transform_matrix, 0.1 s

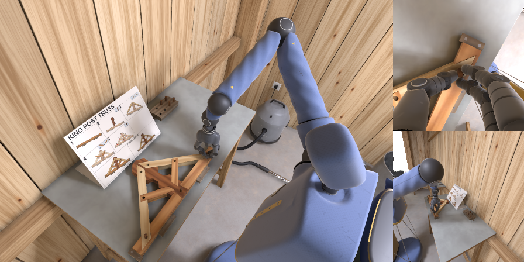R 525 -124 60, -4 -6 -100, -89 -46 6, 0, tips 0 -12 176, 15 15 179, -15 6 176. Base. Camera 192 523 1024, 36 -56 -74, -78 -62 10
matrix: 0.462 -0.886 -0.036 0.525 -0.886 -0.460 -0.056 -0.124 0.033 0.058 -0.998 0.060; gripper: 0.000; thumb: 0.000 -0.012 0.176; index: 0.015 0.015 0.179; middle: -0.015 0.006 0.176
base: 0.000 0.000 0.000

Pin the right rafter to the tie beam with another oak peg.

matrix: 0.462 -0.886 -0.036 0.525 -0.886 -0.460 -0.055 -0.124 0.032 0.058 -0.998 0.060; gripper: 0.007; thumb: 0.000 -0.016 0.176; index: 0.015 0.018 0.179; middle: -0.015 0.011 0.176
